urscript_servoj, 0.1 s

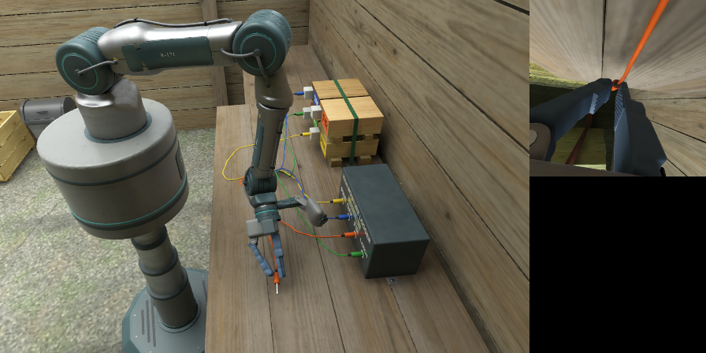R joints 29 77 113 61 -60 20, 346 -391 56, -8 -83 -56, 97 -19 14, 10. Torso joints 410. Camera 191 -873 810, 20 74 -65, 95 -30 -4
servoj([0.5055, 1.3365, 1.9723, 1.0687, -1.0558, 0.3479])
rq_move(225)
set_torso([0.410])

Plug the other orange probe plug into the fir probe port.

servoj([0.4209, 1.3096, 2.0561, 1.0105, -1.0896, 0.3989])
rq_move(255)
